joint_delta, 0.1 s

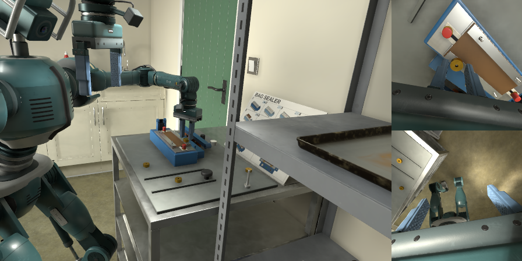R joints 152 35 -120 96 -42 97 -129, 379 -173 383, 0 0 -100, 0 -100 0, 110. L joints 90 64 -89 102 -89 92 -75, 450 331 111, -1 0 -100, -92 38 1, 31. Torso joints 356. Base. Camera 681 -690 481, -18 93 -31, 98 20 5

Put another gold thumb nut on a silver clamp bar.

L506500506499505510537509 B500500500
